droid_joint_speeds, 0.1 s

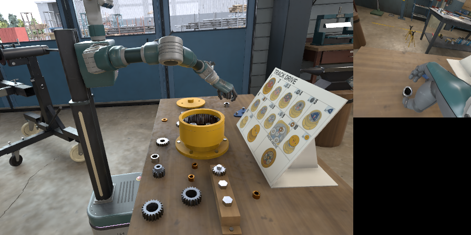R joints 97 25 -119 81 53 -51 118, 705 -52 54, 20 31 -93, 85 -52 0, 47, tips 15 15 124, 23 78 126, 7 78 125, -10 40 66, -21 39 60. Torso joints 633. Base. Camera 294 -1157 453, 10 91 -40, 99 -13 -6

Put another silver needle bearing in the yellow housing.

[-0.16, -0.08, -0.06, -0.10, -0.16, 0.08, 0.16, 0.61, 0.000, 0.070, -0.010, 0.000, -0.030, -0.010, -0.010, -0.030, -0.010, 0.000, -0.001, -0.021, -0.002, 0.000, -0.020, 0.005, 0.000, 0.000, 0.00]
